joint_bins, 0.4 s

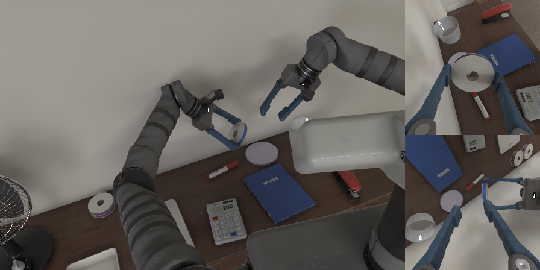R joints 82 33 -66 89 -119 94 -147, 627 -59 1077, 22 47 -85, 5 87 49, 50. L joints 74 22 -63 56 -106 95 -114, 680 57 980, -2 -67 -74, -93 30 -24, 89. Camera -139 200 1677, 77 -3 -64, -16 -98 -14

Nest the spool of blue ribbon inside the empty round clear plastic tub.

123 124 132 117 131 116 126 103 122 120 141 128 131 121 135 160
